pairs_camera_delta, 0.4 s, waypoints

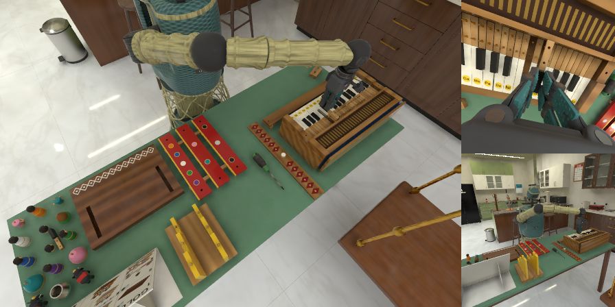R 405 -211 936, -4 52 85, -81 48 -34, 12. Base. Camera 890, -1 -49 -87

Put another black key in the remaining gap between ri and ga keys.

position x=+0 y=+2 z=-1 grip=-5
